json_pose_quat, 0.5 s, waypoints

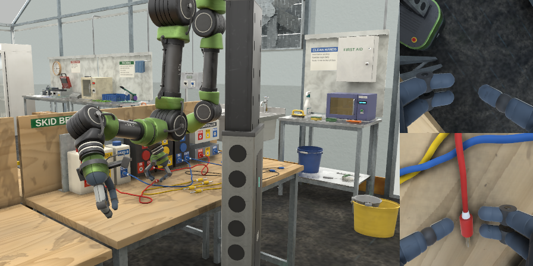R 365 -274 12, 15 2 -99, 98 13 15, 28, tips 0 -23 129, 12 22 131, -12 22 131. L 97 621 203, -24 -11 -97, -42 91 0, 27, tips 0 23 130, 12 -22 131, -12 -21 131. Base. Camera -368 1404 546, 29 -95 -16, -96 -29 0
{"right": {"position": [0.365, -0.274, 0.012], "rotation": [0.050, 0.657, 0.750, 0.058], "gripper": 0.028, "thumb": [0.000, -0.023, 0.129], "index": [0.012, 0.022, 0.131], "middle": [-0.012, 0.022, 0.131]}, "left": {"position": [0.097, 0.621, 0.203], "rotation": [0.128, 0.213, -0.968, 0.029], "gripper": 0.027, "thumb": [0.000, 0.023, 0.130], "index": [0.012, -0.022, 0.131], "middle": [-0.012, -0.021, 0.131]}, "base": [0.000, 0.000, 0.000]}

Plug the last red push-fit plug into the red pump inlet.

{"right": {"position": [0.366, -0.274, 0.003], "rotation": [0.054, 0.657, 0.750, 0.056], "gripper": 0.010, "thumb": [0.000, -0.013, 0.129], "index": [0.012, 0.012, 0.131], "middle": [-0.012, 0.012, 0.131]}, "left": {"position": [0.098, 0.621, 0.203], "index": [0.012, -0.022, 0.130]}}
